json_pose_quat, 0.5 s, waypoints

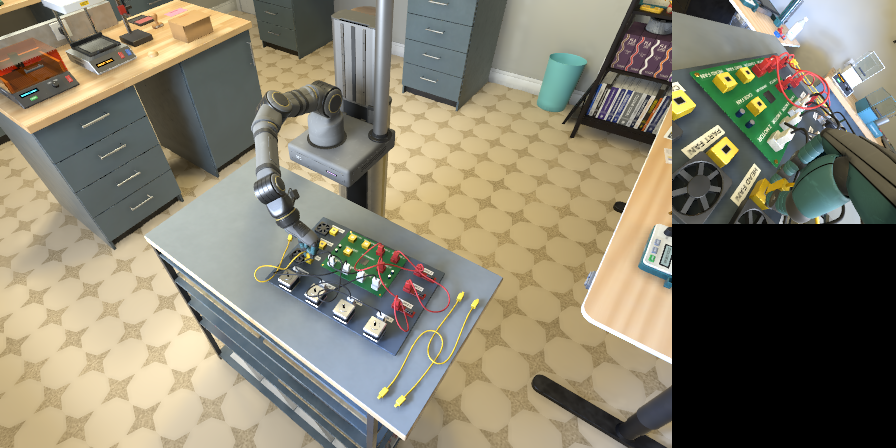R 536 330 895, 7 0 -100, -3 100 0, 0, tips 10 29 104, 15 47 106, 5 38 53. Base. Camera 1007 849 1758, -51 -45 -73, -62 78 -5
{"arm": {"position": [0.536, 0.330, 0.895], "rotation": [0.034, -0.014, 0.999, 0.002], "gripper": 0.000, "thumb": [0.010, 0.029, 0.104], "index": [0.015, 0.047, 0.106], "middle": [0.005, 0.038, 0.053]}, "base": [0.000, 0.000, 0.000]}

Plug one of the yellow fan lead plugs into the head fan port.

{"arm": {"position": [0.535, 0.329, 0.887], "rotation": [0.034, -0.018, 0.999, -0.001], "gripper": 0.001, "thumb": [0.014, 0.049, 0.097], "index": [0.018, 0.026, 0.096]}}
